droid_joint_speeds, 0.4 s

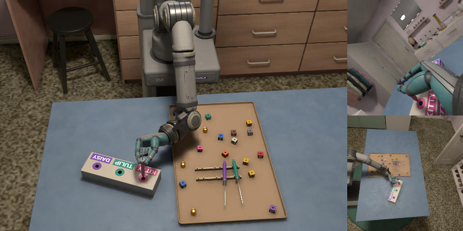R joints -4 51 -1 94 59 -70 61, 649 -114 957, 98 -22 0, -22 -98 0, 0, tips 13 30 104, 13 48 106, 6 38 53. Torso joints 515. Base. Camera 1356 -87 1852, -70 6 -71, 8 100 0

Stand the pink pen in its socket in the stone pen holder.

[0.03, 0.09, 0.02, -0.05, 0.01, 0.05, 0.03, 1.00, 0.000, 0.000, 0.000, 0.000, 0.000, 0.000, 0.000, 0.000, 0.000, 0.000, 0.000, 0.000, 0.000]
